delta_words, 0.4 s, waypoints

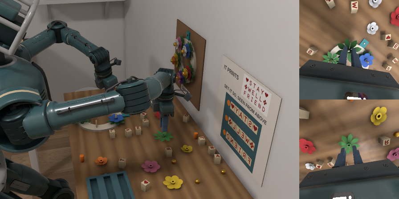R 63 703 1077, 0 100 0, 18 0 -98, 22. L -153 682 1264, 19 97 15, 62 0 -78, 13. Base. Camera 753, 1 48 88, 100 -1 0

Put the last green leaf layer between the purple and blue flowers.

R down 2 away 1 L right 1 down 8 away 1 close 4 B500500500
